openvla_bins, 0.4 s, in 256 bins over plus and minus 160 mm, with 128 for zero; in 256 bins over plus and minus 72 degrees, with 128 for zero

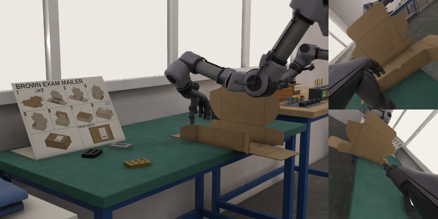R 557 -57 2017, -6 99 14, -96 -2 -26, 29, tips 55 104 74, 30 143 97, 5 154 102, -20 144 98, -44 122 85. L 138 36 1689, 6 97 22, -67 20 -72, 74, tips 15 -3 124, 24 -90 125, 5 -93 125, -15 -91 121, -37 -91 108. Base. Camera 1221, 0 -99 -16

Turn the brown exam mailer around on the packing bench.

128 128 128 128 128 128 78 128 128 128 128 128 128 128 128 128 128 128 128 128 128 128 143 125 151 123 129 133 168 128 126 128 128 131 128 128 129 128 129 131 128 128 130 128 128 128 128
